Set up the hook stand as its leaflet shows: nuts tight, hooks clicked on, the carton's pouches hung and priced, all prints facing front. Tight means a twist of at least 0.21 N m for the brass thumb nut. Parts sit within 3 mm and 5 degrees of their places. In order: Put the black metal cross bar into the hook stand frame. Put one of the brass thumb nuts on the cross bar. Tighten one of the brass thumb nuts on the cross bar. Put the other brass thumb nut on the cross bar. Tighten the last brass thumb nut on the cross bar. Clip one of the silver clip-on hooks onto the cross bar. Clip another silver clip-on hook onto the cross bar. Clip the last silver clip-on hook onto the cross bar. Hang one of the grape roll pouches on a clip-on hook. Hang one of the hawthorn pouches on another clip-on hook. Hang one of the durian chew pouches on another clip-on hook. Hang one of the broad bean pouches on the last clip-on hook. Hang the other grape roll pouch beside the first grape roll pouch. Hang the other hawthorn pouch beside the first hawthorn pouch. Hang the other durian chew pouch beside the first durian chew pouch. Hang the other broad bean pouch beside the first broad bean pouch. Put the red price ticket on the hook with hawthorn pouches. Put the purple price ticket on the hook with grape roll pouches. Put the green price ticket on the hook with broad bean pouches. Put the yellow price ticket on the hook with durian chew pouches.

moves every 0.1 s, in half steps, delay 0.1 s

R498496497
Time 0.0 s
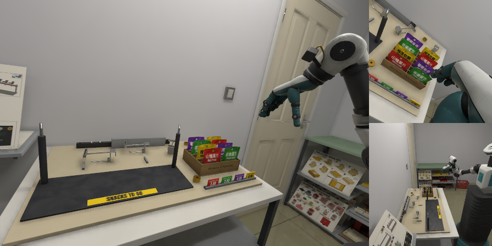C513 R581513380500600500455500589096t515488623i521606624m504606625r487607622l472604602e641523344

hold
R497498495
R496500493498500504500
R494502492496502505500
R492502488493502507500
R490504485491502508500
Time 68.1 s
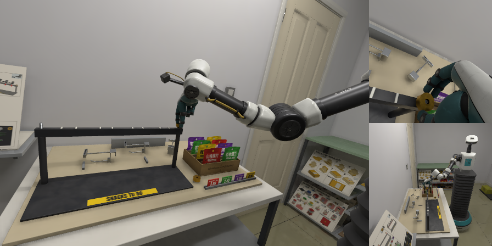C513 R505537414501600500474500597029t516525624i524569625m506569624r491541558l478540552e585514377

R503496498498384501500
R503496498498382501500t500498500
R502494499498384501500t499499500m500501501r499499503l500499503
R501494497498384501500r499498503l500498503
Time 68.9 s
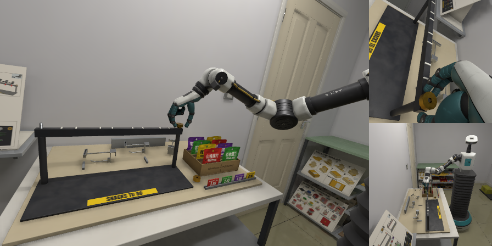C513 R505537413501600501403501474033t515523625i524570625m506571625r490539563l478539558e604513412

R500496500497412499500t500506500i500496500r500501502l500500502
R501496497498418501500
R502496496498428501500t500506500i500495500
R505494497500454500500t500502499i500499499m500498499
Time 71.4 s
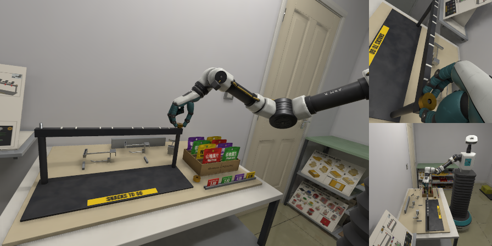C513 R505537413500600500402500478021t515530624i524566625m506567625r490543556l478542551e605513412

R502492499500616500500
R503494501502618499500t502520492
R503494501502618499500
R503492501503618498500t501519493i498489497m499492497
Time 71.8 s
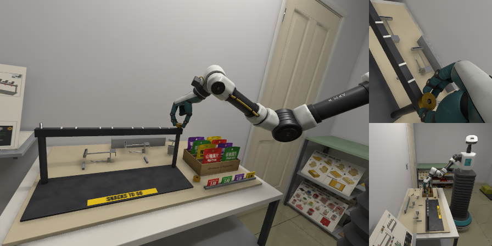C513 R505537413500600499415501552021t515530624i524567625m507567625r490543556l478542551e598521395

R506492501502612499500
R506492501502602499500t502521493m500492497
R507492500502592499500t501518494i498491497m500493497
R507492500502580499500t500508498i499496499m500497499
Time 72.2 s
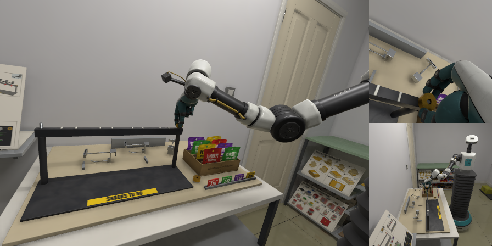C513 R504537413500600499486501599021t515530624i524566625m506566625r490543556l478542551e585514377

R507492500502568499500t500499500i500501500m500501500
Rt500498500i500503500m500503500
R507494500500494500500t500497499i500505500m500505500
R504498499500456500500i500503500m500503500
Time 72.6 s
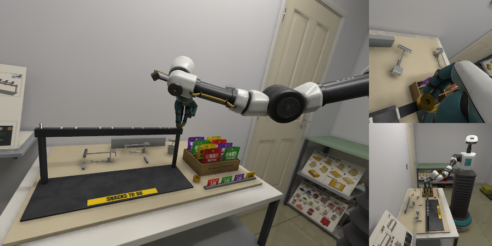C513 R505537413500600500532500595026t515527624i524567625m506567624r490543556l478542551e575500371

R504498499500430500500t500499500
R503498498500416500500
R503498498500404500500t500498500r500498503l500499501
R502496499500392500500t500498500r500497503l501497503
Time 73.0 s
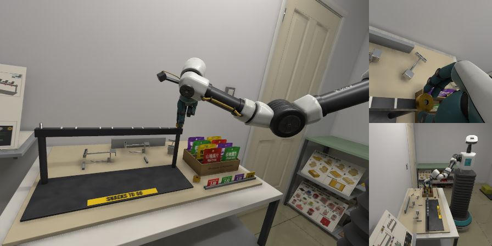C513 R505537413500600500490500600030t515525624i524570625m506570624r490543556l478542551e584513376

R503496498500384500500r500499506l500499504
R503496498498384501500m500501500r500500504l500499503
R503496498498382501500m500501500r500500502l500501504
R501494497498382501500m500501500r500500502
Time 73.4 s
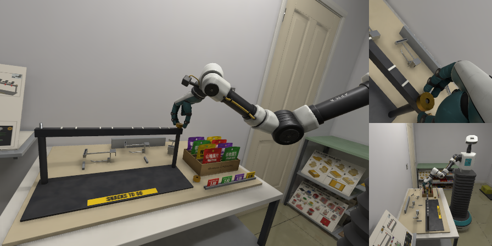C513 R505537413501600501423500564032t515523624i524570625m506570624r490541562l478540555e598521393

R502494496498386501500m500500501r500500502
R502494496497394499500i500501500r500500502l500500501
R502496499497402499500r500500502
R499494498496408501500r500500502
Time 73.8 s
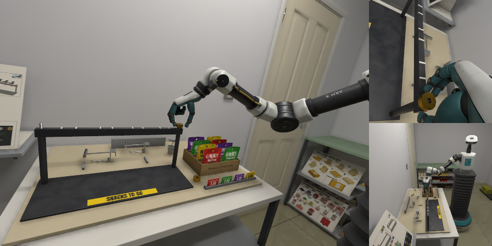C513 R505537413501600502401501489033t515523624i524570625m506571625r490541564l478540558e604513411

R500496500497410499500l501499501
R502496499498414501500t500504500i500496500m500495500l501499502
R502496496498422501500
R503494498498458501500i500495500m500495499
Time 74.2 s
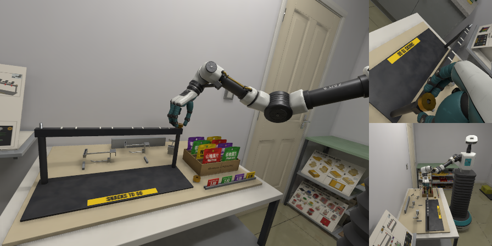C513 R505537414501600501426501433031t515524624i524570625m506570626r490540566l479539559e595505409

R505494497500510500500t500503500i500495500m500500499
R507496500503556501500t500499500i500501500m500499500
R507496500501578502500t501511497i499496498m500493498r500500499l500500499
R504496499498588501500t502523492i498489496m500487495r500500497l500500497
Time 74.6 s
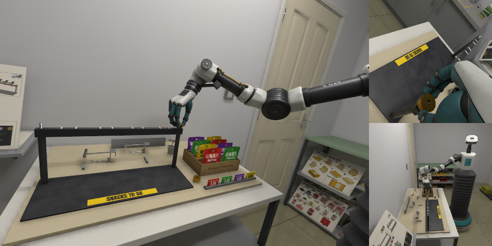C513 R504537413501600501432501427025t515526624i524565625m506567625r490540566l479539560e595504409

R502496499500594500500t503530488i498484495m499482492l501500497
R502496499500596500500t504528489r500500497
R503496498501602502500i497484495r500500497l501501498
R502496499500610500500l500500498
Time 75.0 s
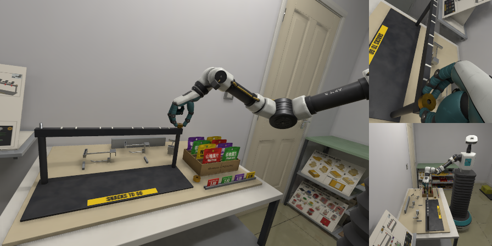C513 R505537413501600500401501488020t515530623i524565625m505566625r490540563l479539557e604513411

R503496501500616500500t502526490m501484494r500500497l500500498
R503496501502618499500t501524491i498486496m501485494l500500498
R503496501502620499500t500523492i498487496m501486495r500501497l500501498
R504496499502618499500t499519494i498489497m500489496l500501498
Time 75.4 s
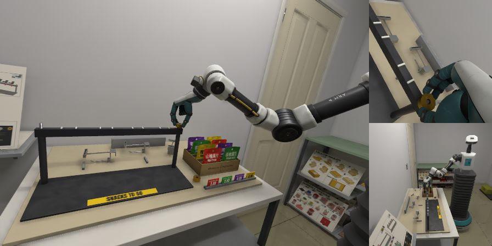C513 R505537413500600499421501562020t517530623i524566625m506565625r490540560l479540554e598521394

R506496501502612499500t500520493r500501498l500501498
R506496501502600499500t499518494i498490497
R507496500502592499500t499514496i498492498m500492497
R507496500502578499500t500506499i499497499m500497499
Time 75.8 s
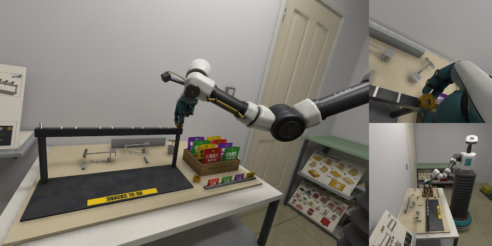C513 R504537413500600499488501599021t516529624i524565625m506565625r490541557l478541552e584513377

R507496500501566497500t500499500i500501500m500501500r500500501l500500501
Rt500498500i500503500m500503500
R506496498500490500500t500496500i500505500m500505500
R504496499499450503500
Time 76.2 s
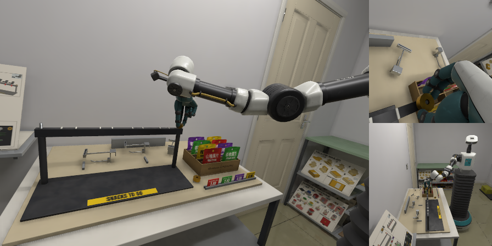C513 R505537413501600500532500595025t516527624i525567625m506566625r491541558l478541552e575499370

R503496501498426501500i500502500m500503500r500500501l500499501
R503496501500416500500t499498500m500501500r500500503l501499503
R502498499500406500500t499499500i499500500r500500504l500500503
R503496498500394500500r499500504l500500503
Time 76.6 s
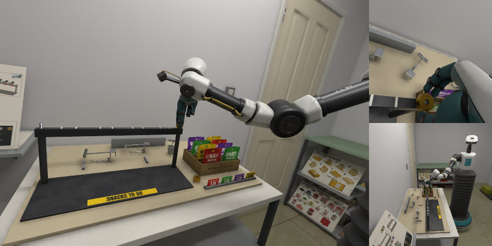C513 R505537413501600499488501599032t516524624i525571625m506571625r491541559l478540554e584513376

R503496498500384500500r499501503l500500503
R503494498499382503500r500500502l500500502
R502496499498382501500r500500502
R502494499498382501500l500499501
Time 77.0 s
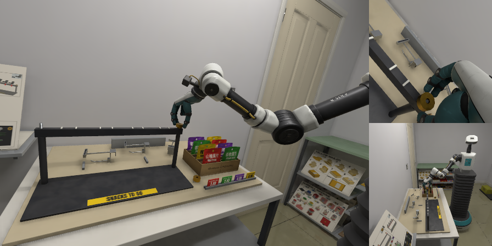C513 R505537413501600501422501562033t515523624i524571625m506571625r490542564l478540558e598521394

R502494499498388501500
R502494496497396502500r500499501
R501496497496400501500l501500501
R500494500497406499500r500499501
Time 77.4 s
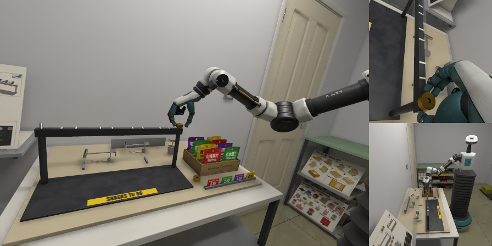C513 R505537413501600502401501488033t515523624i524571625m506571625r490541565l478539559e604513411

R500494500498410501500m500499500l501500501
R502496499498414501500t500504500i500496500m500495500
R502496499498424501500
R502494496500462500500i500496500m500495500
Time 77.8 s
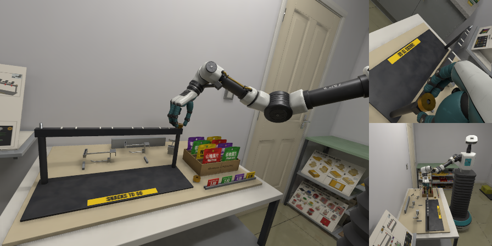C513 R505537414500600501427501432031t515524624i524570625m506569625r490540566l479539560e595504409

R505494497500516500500t500503500i500496500m500500499
R507496500502560499500t500499500i500501500m500499499
R507496500500580500500t501512497i499496499m500494498r500500498l500500499
R505496497501590502500t502523493i498489497m500487496r500500497l500500497
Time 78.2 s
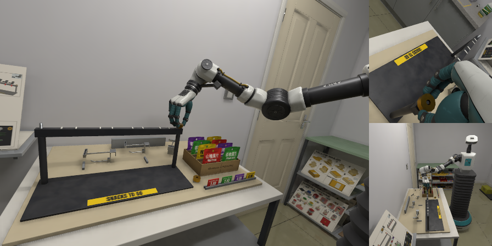C513 R505537413501600501427501432025t515527624i524566625m506568625r490540566l479539560e595504409

R503496498501594502500t503531488i498484495m499482493r500500497
R502496499500596500500t503528489m499481492r500500497l501500497
R502496499500602500500i498484495m499480492r500500497
R502496499501610502500t502526490i498485495m500482493r500500497l501501498
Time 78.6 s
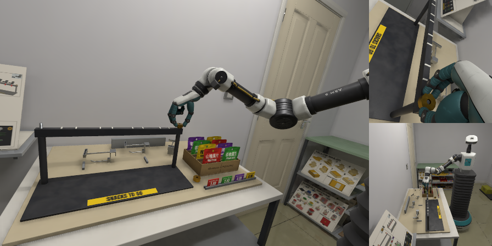C513 R505537413501600500401501490020t516531624i524565625m505567625r490540563l479539557e604513411

R502496499501616502500t501524491i498486496m501485494r500500497l500500498
R504496499500618500500t500522492i498488496m501487495l500500498
R504496499502618499500t500520493i497489497m500488495r500501497l500500498
R504496499501618497500t500518494i497490497m500489495l500501498
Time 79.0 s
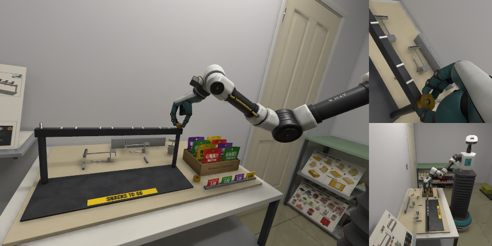C513 R505537413500600499423500564020t517530624i525565625m506565626r490540559l479540554e598521394

R504496499502612499500t499513496i498493498m500491497l500501498
R504496499502600499500t499510497i498494498m500492497r500501499
R507496500502590499500t499509498i499495499m500494498
R507496500502578499500t500504499i500499499m500498499
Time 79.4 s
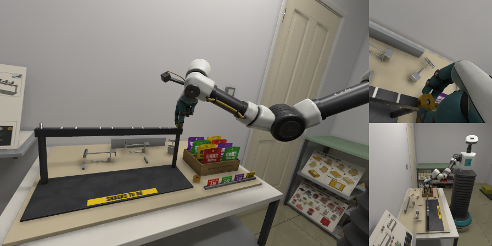C513 R504537413500600499489501599021t516529624i524565625m506565625r490541557l478541551e584513376

R506496498502566499500t500500499i500501500m500501500r500499501l500500501
R506496498500544500500t500498500i500504500m500504500
R504496499500520500500t500497500i500505500m500506500
R504496499t500496500i499504500r500500502l501499503
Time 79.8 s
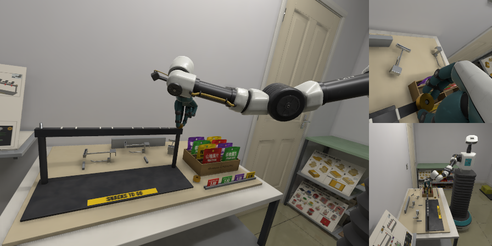C513 R505537413500600500535500594025t516527624i525567625m506567625r490540557l478541552e574498370

Rt499496500m500502500r500501505l501499504
Rt499498500r500500504l500499503
hold
Rr500500502l500500502
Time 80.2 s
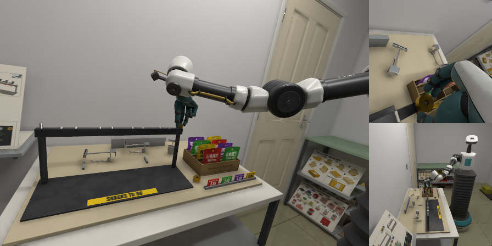C513 R505537413500600500537500593033t516523624i524571625m506571625r491541561l479540555e574496370

R503496498r499500503
R503498498
Rr500500502l500500502
hold
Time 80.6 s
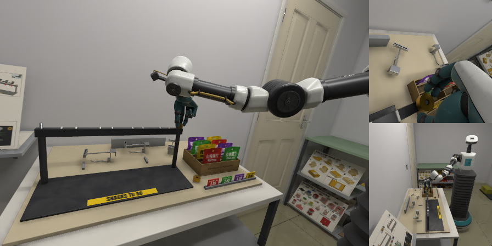C513 R505537413500600500537500593034t515522624i524571625m506571625r490540565l478540558e574496370

Rr500500501
hold
R504496499500496500500
R504496499500476500500
R504496499500454500500
R506496498500432500500
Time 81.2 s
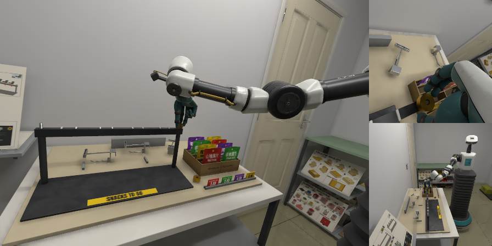C513 R504537413500600500531500595034t515522624i524571625m506571625r490540566l478540559e575499371

R504494499500420500500
R504496499500410500500
R502496499500398500500
R502498499498388501500
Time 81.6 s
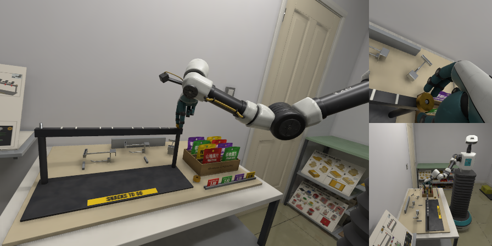C513 R505537413501600500478500598034t515522624i524571625m506571625r490540566l478540559e586515378

R503496498498384501500
R503494498498384501500
R503494498498382501500
R502496499498384501500
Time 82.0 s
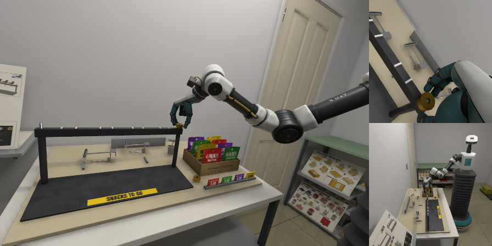C513 R505537413501600500415501552034t515522624i524571625m506571625r490540566l478540559e599521397

R502496499498392501500
R502494499497400502500
R501494497497406502500
R500494500497410499500
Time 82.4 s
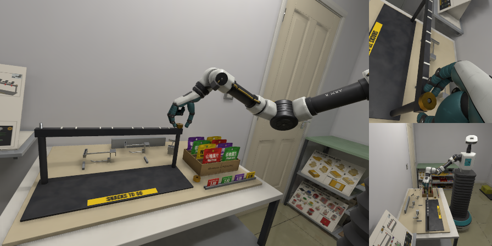C513 R505537413501600501403501478034t515522624i524571625m506571625r490540566l478540559e604512412

R500496500497414499500t500504500i500496500m500495500
R500494500498420501500
R502496496498442501500t500504500i500496500m500495500
R505494497500494500500t500503500i500495500m500500499
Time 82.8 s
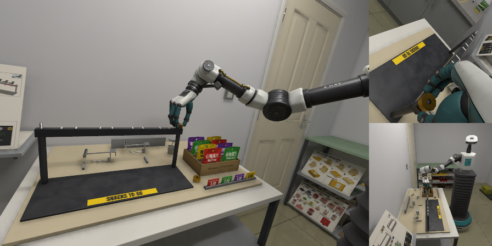C513 R505537414500600500432500426028t515525624i524568625m506568626r490540566l478540559e593503408

R506496498502544499500t500499500i500498500m500499499
R507496500503574501500t501512497i499496499m500494498r500500499l501500499
R506496498501586502500t502523493i498490497m500488496r500500497l501500497
R504496499500592500500t503530488i498485495m499483493
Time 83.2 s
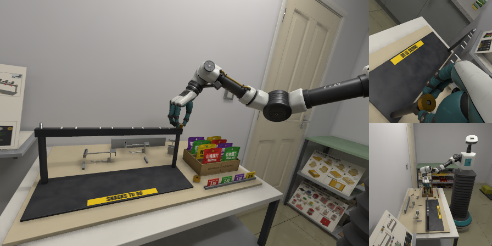C513 R505537413501600501421501439023t515528624i524565625m506567625r490540566l478540559e597506410

R502496499500596500500t503527489m499482492r500500497l501500498
R502496499501600502500i498484494m499481492r500500497l501500498
R502496499501606502500t501526490i498485495m500482493l500500498
R503496501500614500500t500524491i498486495m500483494r500500497l500500498
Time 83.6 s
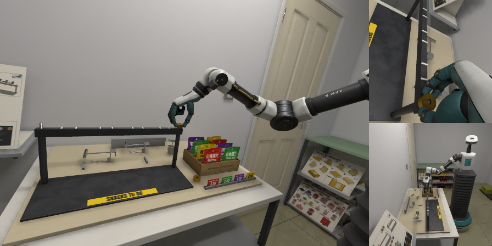C513 R505537413501600500400501501020t517531623i524564625m506566625r490540562l479540556e605515410

R503496501500618500500t500522492i498488496m499485494l500500498
R503496501502618499500t499519493i497489496m499486495r500501497l500501498
R506496501502616499500t499517494i498491497m499487495l500501498
R506496501502616499500t499516495m499488496r500501498l500501498
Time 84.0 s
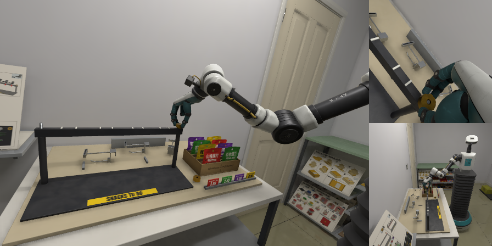C513 R504537413500600499431501572020t517530624i524564625m506566625r490540559l479540553e596521390

R507494500503606498500i498492498r500501498
R507494500503594498500t499516495m500489496r500501499
R507494500502582499500t499508498i499496499m500495498
R507494500500570500500t499500500i501500500m500501500r500499501l500500501
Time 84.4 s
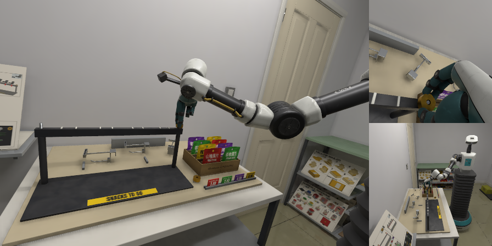C513 R504537413500600499499501600021t517529624i524564625m506565625r490542556l478541551e582511375

R509496499500546500500t500498500i501502500m500503500
R509496499500502500500t500496500i500504500m500504500
R506496498500462500500i500504500m500504500
R503496501500434500500
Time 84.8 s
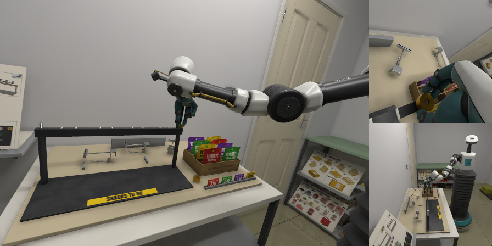C513 R505537413500600500529500596027t517526624i525567625m506568625r490541557l478541552e576501371

R503496501500418500500t500499500r500500501
R503498501500408500500t499499500i499501500r500500504l500500502
R502498499500396500500t499499500r500499504l501498505
R502496499500386500500r500500506l500499504
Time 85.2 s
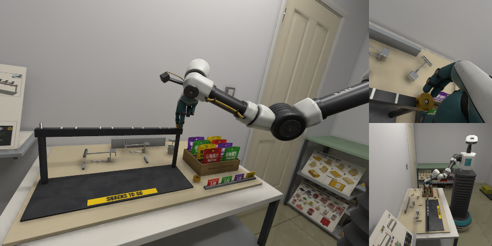C513 R505537413500600500477500597031t517524624i524570625m506571626r490540559l478541553e586516378

R503494498498384501500l500500503
R503496498498382501500r500501503l500500502
R503496498498382501500t499499501r500500502
R502496499498386501500l501499502
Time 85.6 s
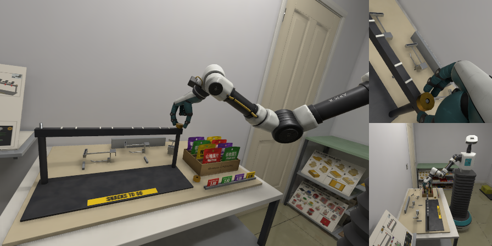C513 R505537413501600501414501550032t516524624i524570625m506571626r490540565l478540557e600521398

R501494497498394501500t499500500
R501494497497398499500
R501494497496404501500
R501494502497408499500
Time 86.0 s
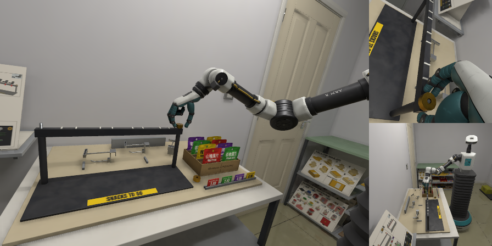C513 R505537413501600502403501476033t515523624i524570625m506571626r490540566l479539559e604512412

R501494502498414501500
R501494497498422501500
R502496496498438501500
R504496495500466500500
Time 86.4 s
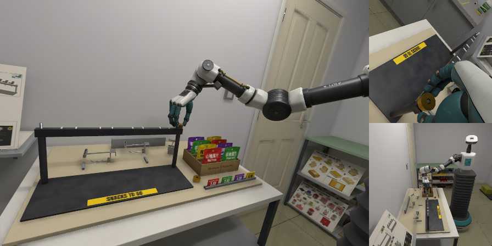C513 R505537414500600501434501425033t515523624i524570625m506571626r490540566l479539559e592502407

R505494497500488500500
hold
hold
hold
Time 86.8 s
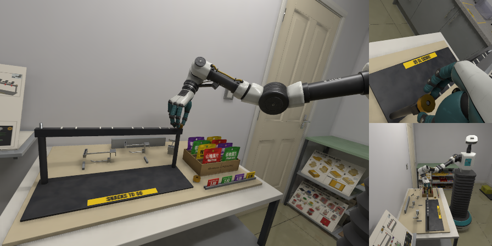C513 R504537413500600500447500416033t515523624i524570625m506571626r490540566l479539559e587498404

hold
R503498498t500499500i500501500
R505500497t500504500i500495500m500494500
hold
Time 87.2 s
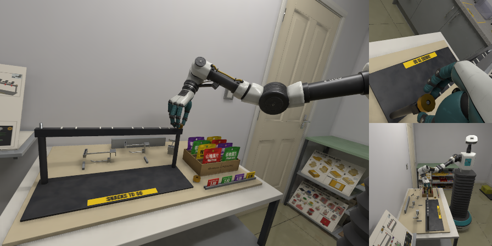C513 R505537413500600500446500416033t515523624i524571625m506571626r490540566l479539559e587498404

Rt500504500i500495500m500494500
Rt500504500i500495500m500499499
R504496499500502500500t500501500i500499500m500498499
R504496499500514500500t501512497i499494498m500492497r500500499l500500499
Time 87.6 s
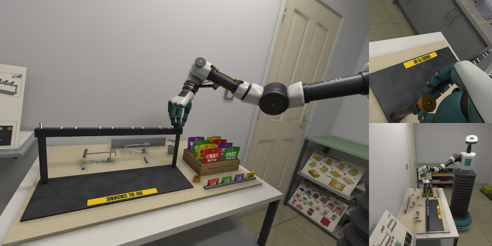C513 R505537413500600500446500416025t515526625i524565626m506567626r490540566l479539559e587498404

R504496499501528502500t502522493i498489496m500488495r500500497l500500497
R504496499501542502500t502523492i498488496m499488495l501500497
R504496499500552500500t503525491i498487496m499487495r500500497
R504494499500556500500t504527489i498486495m499486494r500500497l501501498
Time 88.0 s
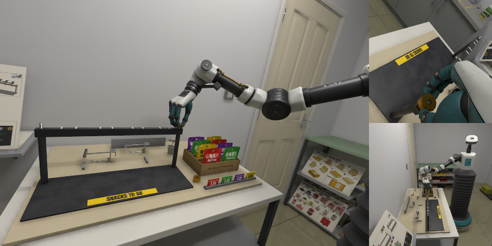C513 R505538413500600501429500429021t514529624i524565625m506565625r491540563l479539556e593503408

R503494498500556500500t504530488i498484494m500484493l500500498
R503494498500556500500r500500497l500500498
R505494497500556500500i497483494r499500497l500500498
R505494497500552500500l500501498
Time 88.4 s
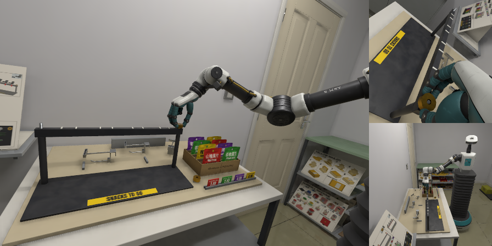C513 R505538413500600500407501462020t514529624i525564625m507565625r491540560l479539554e602509412

R503494498500548500500t505530488r500501498l500501498
R503494498500542500500
R504494499500538500500
R504494499500534500500r499501499l500501499
